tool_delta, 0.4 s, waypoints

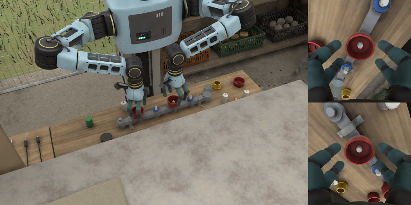R -98 899 873, 0 100 0, 22 0 97, 60, tips 19 -39 131, 19 38 131, -19 37 131, -19 -38 131. L 60 893 936, 0 100 0, -74 0 68, 59, tips 19 38 131, 19 -38 131, -19 -38 131, -19 38 131. Base. Camera 1783, -2 70 71, 100 3 0

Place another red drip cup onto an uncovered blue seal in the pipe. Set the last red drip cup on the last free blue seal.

R428517473500501500501t500500500i500501500m500501500r500500500 L408466463499499500502t500500501i500499500m500500500r500501500 B500500500
